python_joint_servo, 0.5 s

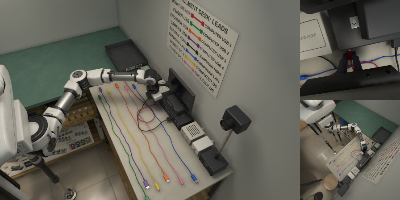R joints -53 93 86 86 -87 -86 -33, 844 101 31, 18 0 -98, 0 -100 0, 16. Torso joints 537. Base. Camera 444 -601 976, 30 59 -75, 89 -45 1
arm.servo_j([-0.927, 1.629, 1.497, 1.497, -1.525, -1.496, -0.578])
arm.gripper.move(0.016)
torso.move(0.537)
base.move(0.000, 0.000, 0.000)

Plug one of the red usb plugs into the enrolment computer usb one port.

arm.servo_j([-0.889, 1.625, 1.496, 1.430, -1.519, -1.496, -0.548])
arm.gripper.move(0.000)
